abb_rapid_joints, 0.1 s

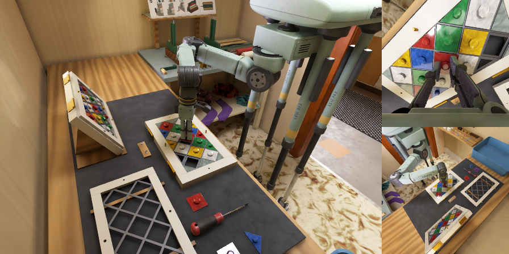R joints 67 96 -81 132 -80 92 -77, 579 1 74, 0 0 -100, 60 80 0, 20. Torso joints 618. Base. Camera 887 592 622, -38 -69 -61, -89 46 3
MoveAbsJ [66.5,95.7,-81.3,131.8,-79.9,92.4,-76.9], vmax, fine, tool0;
g_MoveTo 19.7;
Set_torso [617.6];
Set_base [0.0,0.0,0.0];

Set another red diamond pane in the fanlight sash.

MoveAbsJ [66.7,95.4,-82.2,131.8,-80.5,92.3,-77.8], vmax, fine, tool0;
g_MoveTo 0.0;
Set_base [-0.1,-0.1,0.0];
